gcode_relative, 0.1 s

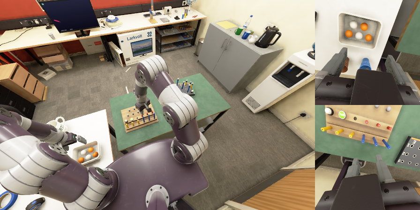R 427 -94 993, -1 -1 -100, 40 -92 1, 40. L 360 384 990, 0 0 -100, 0 -100 0, 94. Base. Camera 8 -25 1699, 51 -21 -83, -38 -92 0

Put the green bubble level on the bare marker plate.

T1 G91 G1 X11.0 Y16.5 Z-13.1 A-0.2 B-0.2 C2.8 S40.4
